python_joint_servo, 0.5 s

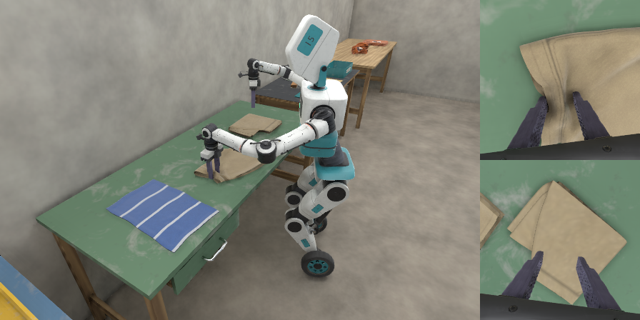R joints 95 63 -74 104 -83 109 38, 429 -331 978, 1 0 -100, 9 -100 1, 60. L joints 73 36 -67 68 -104 94 4, 577 267 815, 1 -7 -100, -41 -91 6, 46. Torso joints 291. Base. Camera 255 1509 1681, 12 -84 -52, -99 -13 -2
right.servo_j([1.656, 1.093, -1.287, 1.817, -1.447, 1.908, 0.663])
right.gripper.move(0.060)
left.servo_j([1.270, 0.628, -1.164, 1.181, -1.821, 1.642, 0.068])
left.gripper.move(0.046)
torso.move(0.291)
base.move(0.000, 0.000, 0.000)

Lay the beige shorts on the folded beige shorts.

right.servo_j([1.656, 1.091, -1.287, 1.815, -1.448, 1.908, 0.662])
left.servo_j([1.260, 0.627, -1.163, 1.184, -1.815, 1.635, 0.070])
left.gripper.move(0.041)
